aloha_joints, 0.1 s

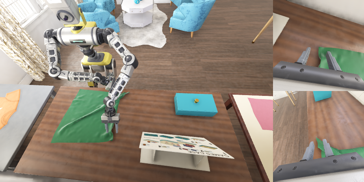R joints 65 -11 -103 82 54 -30 16, 296 293 862, 1 77 -64, 100 -2 0, 30. L joints 83 41 -108 72 60 -39 54, 648 286 866, 61 2 -79, 3 -100 0, 54. Torso joints 428. Base. Camera 879 511 1674, -57 -9 -82, -7 100 -6
[1.440, 0.711, -1.880, 1.248, 1.039, -0.676, 0.936, 0.49, 1.138, -0.185, -1.794, 1.424, 0.941, -0.524, 0.287, 0.27, 0.428, 0.000, 0.000, 0.000]

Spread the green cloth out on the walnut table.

[1.390, 0.627, -1.871, 1.089, 1.128, -0.643, 0.831, 0.43, 1.107, -0.236, -1.819, 1.320, 0.978, -0.471, 0.233, 0.19, 0.428, 0.000, 0.000, 0.000]
